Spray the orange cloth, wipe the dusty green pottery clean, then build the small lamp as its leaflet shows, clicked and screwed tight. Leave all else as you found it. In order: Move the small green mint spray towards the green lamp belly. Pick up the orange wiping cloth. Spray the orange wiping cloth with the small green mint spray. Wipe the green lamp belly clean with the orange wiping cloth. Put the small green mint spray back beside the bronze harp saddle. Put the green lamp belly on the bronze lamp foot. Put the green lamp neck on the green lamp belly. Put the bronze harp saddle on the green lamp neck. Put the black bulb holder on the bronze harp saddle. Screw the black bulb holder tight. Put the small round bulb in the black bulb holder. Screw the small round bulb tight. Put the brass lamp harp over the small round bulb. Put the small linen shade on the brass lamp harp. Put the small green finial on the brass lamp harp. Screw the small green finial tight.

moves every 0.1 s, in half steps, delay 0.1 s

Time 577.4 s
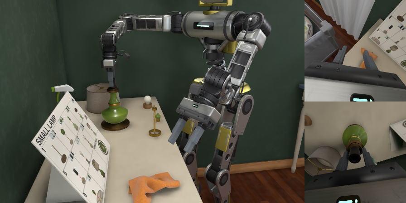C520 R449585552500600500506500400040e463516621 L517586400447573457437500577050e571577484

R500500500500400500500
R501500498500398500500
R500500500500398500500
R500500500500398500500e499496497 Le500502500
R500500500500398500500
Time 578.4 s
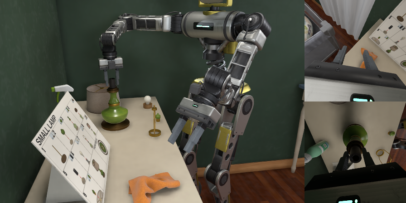C520 R449585552500600500592500540040e463516621 L517586400447573457437500577050e571578484

R500500500499398502500e500498500 Le500502500
R500500500500400500500
R500500500500400500500
R500500500500398500500
R500500500500398500500e500496500
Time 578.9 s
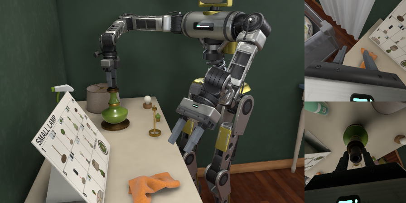C520 R449585552500600500520500598040e463516621 L517586400447573457437500577050e571578484

R500500500500402500500
R500500500499434502500
R500502500500474500500
R500500500500494500500
R500500500500500500484
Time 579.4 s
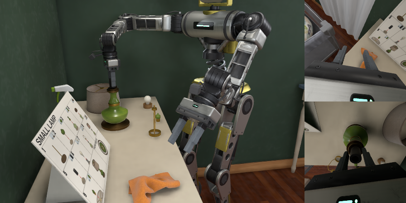C520 R449585552500600500462500592040e463516621 L517586400447573457437500577050e571577484

hold
hold
hold
R501500498500502500500
R501500498500534500493
R501500498500576500504
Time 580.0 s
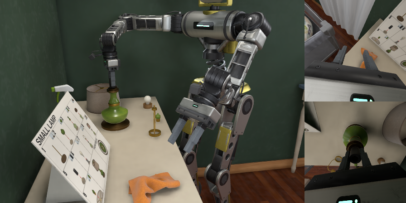C520 R449585552500600500465500594029e463516621 L517586400447573457437500577050e571577484

R501500498500598500500e501494498
R501500498500602500500
R499500497500602500500
R499500497500602500500
R499500497500602500500
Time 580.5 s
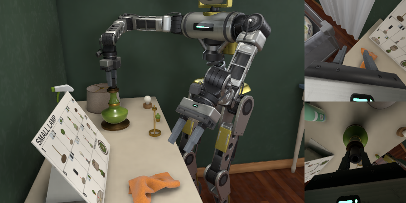C520 R449586552500600500552500585029e463516622 L517586400447573457437500577050e571578483

R499500497500602500500e499496497
R499500497500602500500
R499500497500604500500
R499500497500604500500
R499500497500602500500e499496497
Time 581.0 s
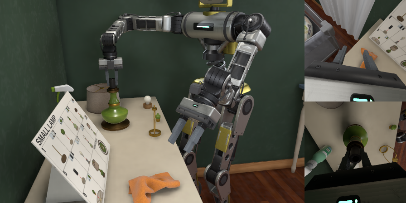C520 R449586552500600500600500506029e463516622 L517586400447573457437500577050e571578483

R499500497500602500500
R499500497500602500500
R499500497500604500500
R498500496500604500500e499496497
R498500496500602500500
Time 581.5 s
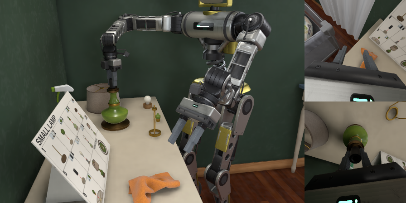C520 R449586552500600500562500421029e463516622 L517586400447573457437500577050e571578484

R498500496500602500500
R498500496500602500500
R498500499500602500500e500496500 Le500502500
R498500499500604500500
R498500499500604500500
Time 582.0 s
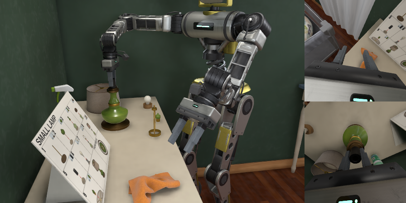C520 R449586552500600500471500404029e463516621 L517586400447573457437500577050e571578484

R498500499500602500500
R498500499500602500500e499496497
R498500499500602500500
R498500499500600500500
R498500499500568500500
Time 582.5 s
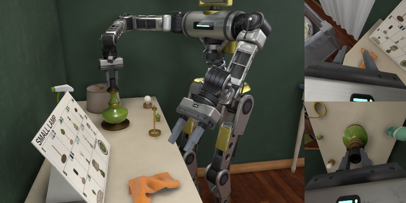C520 R449586552500600500405500469029e463516621 L517586400447573457437500577050e571577484

R498500499500526500500
hold
hold
R498500499500500500511
hold
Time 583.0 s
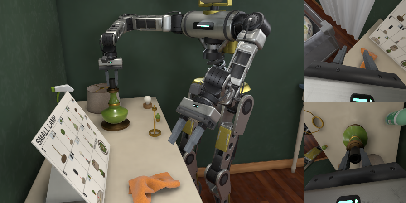C520 R449586552500600500400500490030e463516621 L517586400447573457437500577050e571577484

hold
hold
R502500501500484500500
R500500500500444500500e500494500 Le500502500
R500500500500412500500
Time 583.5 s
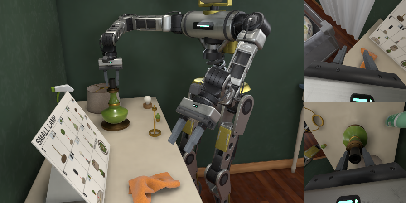C520 R449586552500600500402500480040e463516621 L517586400447573457437500577050e571577484

R500500500500400500500
R500500500500398500500
R500500500500398500500e500496500 Le500502500
R500500500500398500500
R500500500500398500500
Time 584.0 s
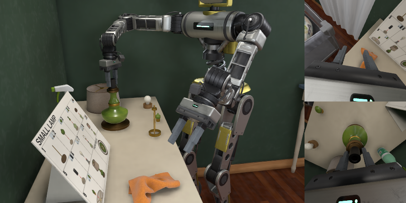C520 R449586552500600500459500409040e463516621 L517586400447573457437500577050e571578484

R500500500500400500500
R500500500500400500500e499498497
R502500501500398500500
R500500500500398500500
R500500500500398500500
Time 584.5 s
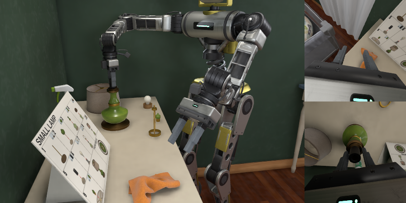C520 R449586552500600500551500414040e463516621 L517586400447573457437500577050e571577484

R500500500500398500500e499496497 Le500502500
R500500500500398500500
R500500500500400500500
R500500500500400500500
R500500500500398500500e500496500
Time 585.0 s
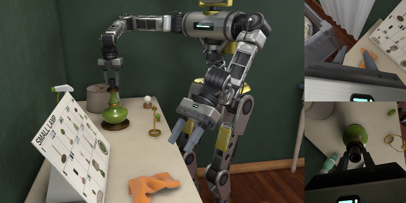C520 R449586552500600500600500493040e463516621 L517586400447573457437500577050e571578484

R500500500500398500500
R500500500499398502500
R500502500499398502500
R500500500500400500500e501496498
R500498500500400500500
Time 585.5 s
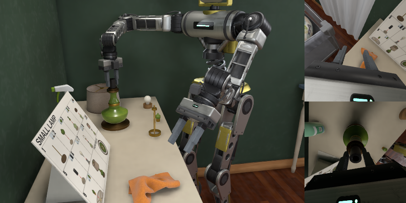C520 R449586552500600500563500578040e463516622 L517586400447573457437500577050e571577484

R498498499500398500500
R500500500500398500500
R500500500500398500500e500498500
R500500500500414500500
R500500500500454500500
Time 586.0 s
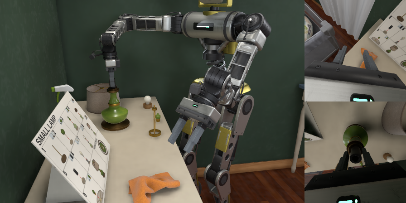C520 R449586552500600500473500596040e463516621 L517586400447573457437500577050e571578483

hold
hold
R500500500500500500477
hold
hold
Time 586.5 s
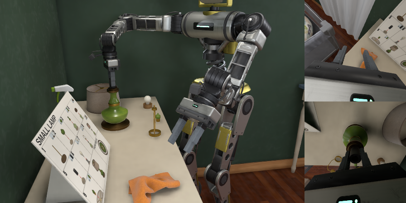C520 R449586552500600500461500592029e463516621 L517586400447573457437500577050e571578484

hold
R501500498499516502500
R501500498500556500500
R501500498500588500500e499496497
R501502498500600500500
R501502498500604500500
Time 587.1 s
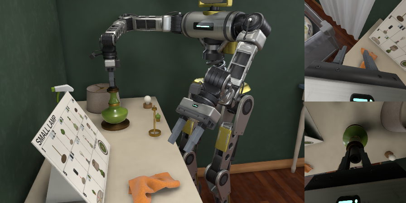C520 R449586552500600500497500600029e463516621 L517586400447573457437500577050e571578484

R501502498500604500500
R501502498500602500500e499496497 Le500502500
R502502497500602500500
R501502496500602500500
R501502496500604500500
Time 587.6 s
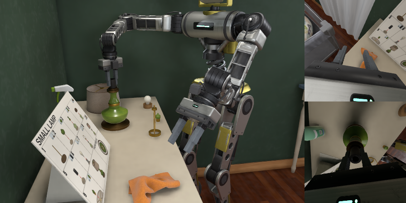C520 R449586552500600500580500559029e463516622 L517586400447573457437500577050e571578484

R501502496500604500500e499498494
R501502496500602500500
R501502496500602500500
R498500496500602500500
R498500496500602500500e498496496 Le500502500
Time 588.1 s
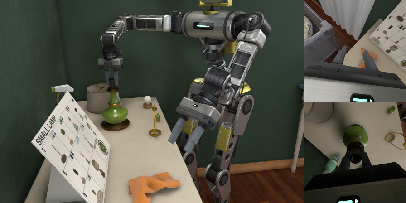C520 R449586552500600500595500468029e463516622 L517586400447573457437500577050e571578484

R498500496500604500500
R498500496500604500500
R498500496500602500500
R498500496500602500500e499496494
R497500498500604500500
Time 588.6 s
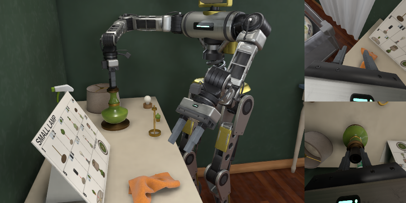C520 R449586552500600500528500404029e463516622 L517586400447573457437500577050e571578484

R497500498500604500500
R497500498500604500500
R497500498500604500500e499496497
R498500499500604500500
R498500499500604500500
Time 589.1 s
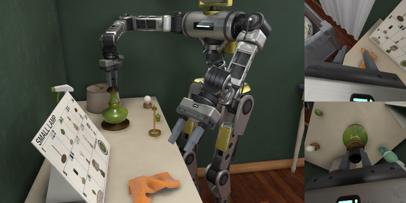C520 R449586552500600500438500422029e463516621 L517586400447573457437500577050e571577484

R498500499500606500500e500498500 Le500502500
R498500499500590500500
R498500499500550500500
hold
hold
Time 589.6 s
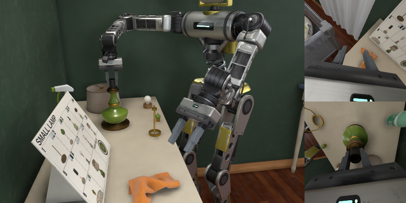C520 R449586552500600500401500488029e463516621 L517586400447573457437500577050e571578484

R498500499500504500527
hold
hold
hold
hold
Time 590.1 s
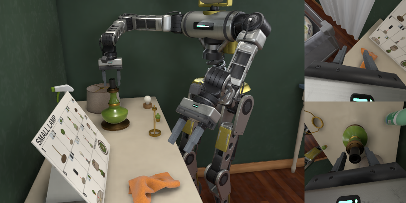C520 R449586552500600500400500490056e463516621 L517586400447573457437500577050e571578484

R500480500
R500454500500498500512
R502440501503490499500
R503438502507480497500
R507450504512460493500
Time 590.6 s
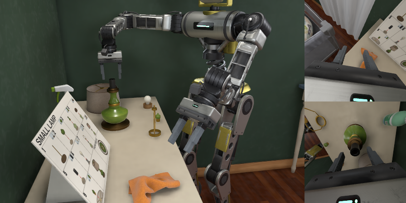C520 R449576552500600501401500485068e463513622 L517586400447573457437500577050e571578484

R512466508517438489500e495482475
R514476512517428485500e496480473
R517482511516424484500
R520488513514424483500
R525494517513426480500
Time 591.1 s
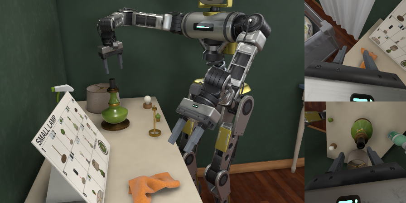C520 R453568555506598518429516432068e462509616 L517586400447573457437500577050e571578483

R527500521512426479500
R528506523510426478500
R530512527508426477500
R531516530508426477500e500504507
R532520536508428477500e501504513
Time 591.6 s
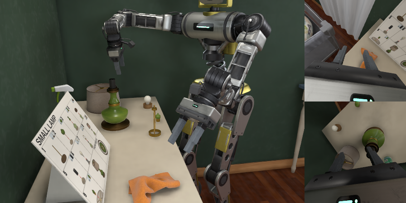C520 R460569561508594532494533406068e462510615 L517586400447573457437500577050e571578483

R535526540508428477500e503506514
R537532546507428476500
R536534550508428474500
R536540558509428475500
R538548562509426475500
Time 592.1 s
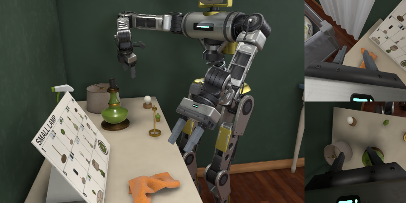C520 R470577574502590543562533429068e462513620 L517586400447573457437500577050e571578483

R538554569509428475500
R539558574511428476500
R539560579511430476500e517520540
R538564580513432477500e517518540
R530570578514436478500
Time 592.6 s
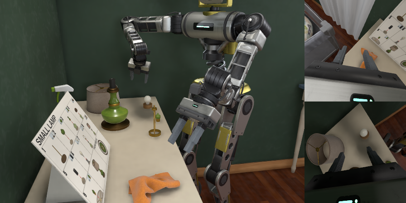C520 R480593594490586550598518489068e466520630 L517586400447573457437500577050e571578483

R522576575513440480500
R520572571511448483500e525536538
R523562566511456488500e530542542
R523544549507470493500e525532531
R518528527503484495500e514520512
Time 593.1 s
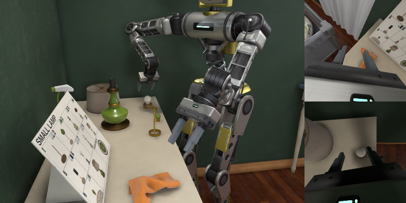C520 R487612614477582552592501539068e472529640 L517586400447573457437500577050e571578483

R509516511
R502508504
R502502501
hold
hold
hold
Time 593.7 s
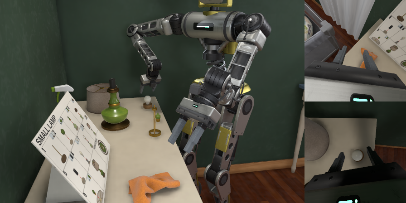C520 R488615616476582552590500543068e473531642 L517586400447573457437500577050e571578483

R500524500502500501500
R499546502
R499556502e498534482
R500554500499498502500
R500542500
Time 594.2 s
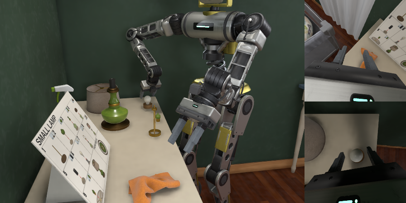C520 R488625616476582552590500543068e472536638 L517586400447573457437500577050e571578483

R498528499
R500514500
hold
hold
R500500500500500500468
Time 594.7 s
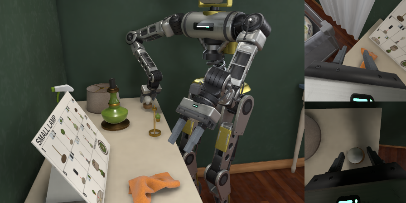C520 R488630616475582552590500543068e472540635 L517586400447573457437500577050e571578483

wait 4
R500500500500500500492
hold
hold
R499472497
R497444493
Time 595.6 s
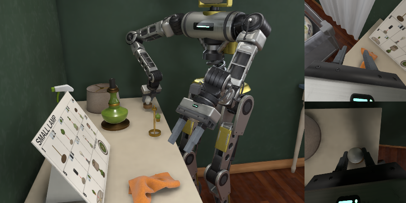C520 R488629616475582552590500543041e472540635 L517586400447573457437500577050e571578483

R487434472501492496500
R476434450500482493500
R466434429499476490500
R462438420499472490500
R463438415498470489500
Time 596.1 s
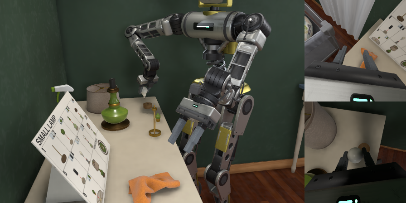C520 R483611604473584547583495556041e471533637 L517586400447573457437500577050e571578483

R463436415498470489500
R466434417498470489500e476470457
R468432418498468489500e478468457
R469430420497466491500e482468462
R473428422497466491500e484464463
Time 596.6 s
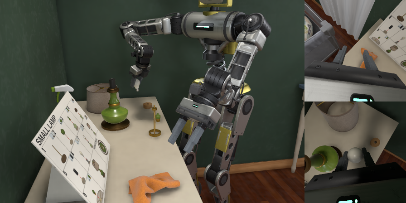C520 R474593580469588537562489578041e465526626 L517586400447573457437500577050e571578483

R476422424496464492500e487462465
R478418425494462494500e491460470 Le502500501
R480416429492460497500e494460477
R482416433491460503500e496460481
R480428443490462515500
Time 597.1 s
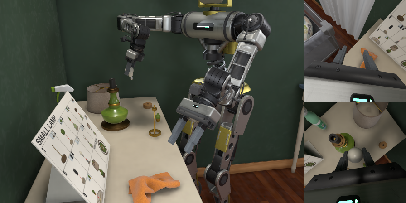C520 R468571560464591520530491595041e462516617 L517586400447573457437500577050e571578483

R479446455492466523500
R477480470495476526500
R472510484496488524500
R474526495498496513500
R481528499499500504500
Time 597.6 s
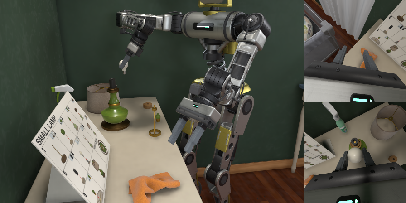C520 R462564551444582505508500600041e461511613 L517586400447573457437500577050e571578483

R489518502
R496508502
hold
hold
hold
R482500502
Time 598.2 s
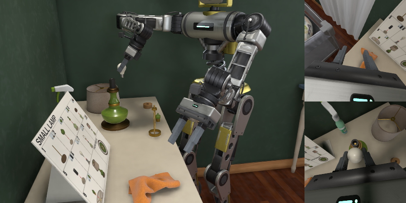C520 R460567551443582505508500600041e461513614 L517586400447573457437500577050e571578483

R462500503
R453500505
R453500505
R462500503
R472500503
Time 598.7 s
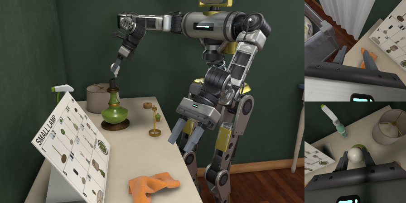C520 R450567552443582505509500600041e462514618 L517586400447573457437500577050e571578483

R487502501
R497506501
R500510500
R500514500
R500514500
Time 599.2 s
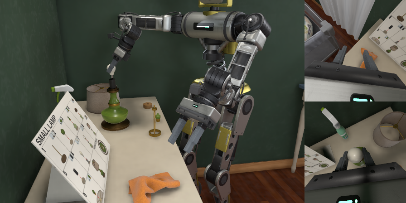C520 R447568552443582505508500600041e462514619 L517586400447573457437500577050e571578483

R500514500
R500514500
R501512498
hold
R501502498
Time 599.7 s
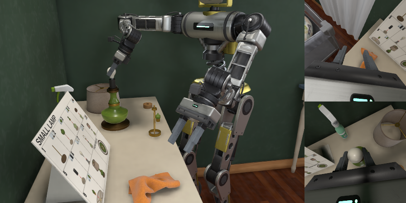C520 R447572552443582505509500600041e462516619 L517586400447573457437500577050e571578483

hold
hold
R500500500
hold
hold
hold
R500500500500500500527
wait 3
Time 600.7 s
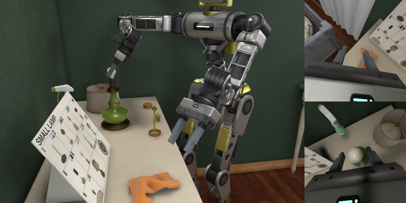C520 R447572552443582505509500600068e462516619 L517586400447573457437500577050e571578483

R500500500501498498500
R501502498502494489500
R501504498503488481500
R503504499507482471500
R504502501507478464500
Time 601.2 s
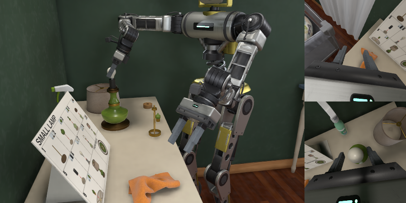C520 R447573552451587504502497600068e463516620 L517586400447573457437500577050e571578483

R504500498507474461500
R506500499505474460500
R506500499502474461500
R504502501499476466500
R503500499499480473500
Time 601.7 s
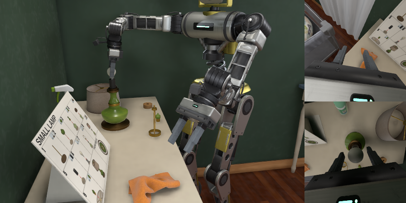C520 R448573552485599501476496597068e463515623 L517586400447573457437500577050e571578483

R503500499499486480500
R503500499499490487500
R500500500500494493500
R500500500
hold
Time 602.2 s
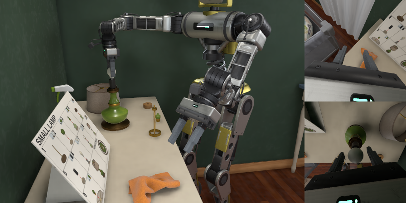C520 R449573552500600499466500594068e463516623 L517586400447573457437500577050e571578483

hold
R502500501501500498484
R502500501501500498470
hold
R501500498500508500494
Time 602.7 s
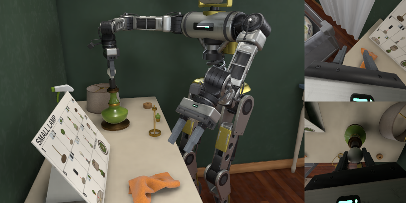C520 R449573552500600500466500594041e463516623 L517586400447573457437500577050e571578483

R501500498500546500500
R501502498500586500500e500498500
R501502498500606500500
R501502498500610500500
R501502498502610501500e499498497
